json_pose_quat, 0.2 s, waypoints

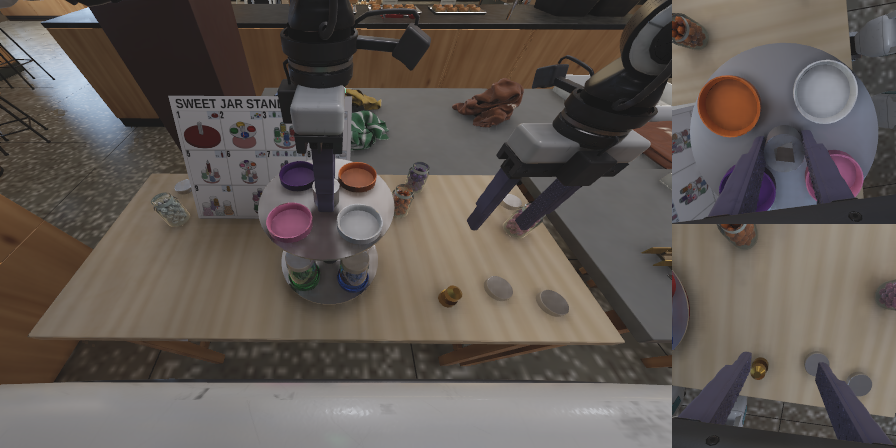R 385 -285 189, 0 0 -100, 1 -100 0, 76. L 403 15 239, 0 0 -100, -100 3 0, 41. Base. Head 0 53. Camera 145 0 496, 60 0 -80, 0 -100 0
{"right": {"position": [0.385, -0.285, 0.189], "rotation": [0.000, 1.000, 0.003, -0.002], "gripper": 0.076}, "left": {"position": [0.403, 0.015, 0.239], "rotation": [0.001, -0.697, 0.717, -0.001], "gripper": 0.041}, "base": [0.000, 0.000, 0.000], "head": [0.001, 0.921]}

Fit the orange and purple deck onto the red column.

{"right": {"rotation": [-0.001, 1.000, 0.005, -0.002]}, "left": {"position": [0.403, 0.015, 0.231], "rotation": [0.000, -0.697, 0.717, -0.002], "gripper": 0.031}, "base": [-0.001, 0.000, 0.000], "head": [-0.011, 0.915]}
